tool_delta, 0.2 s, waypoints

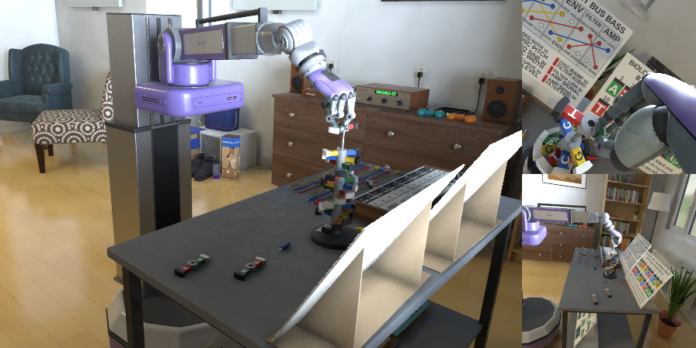R 190 224 1071, 9 99 5, 77 -3 -64, 8, tips 15 35 121, 23 59 122, 6 58 123, -8 29 65, -17 31 56. Base. Camera 525, 1 31 95, 100 -3 0

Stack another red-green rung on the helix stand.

R500500504500500500492t499511496i500498499m500491496r500500498l501500502 B500500500
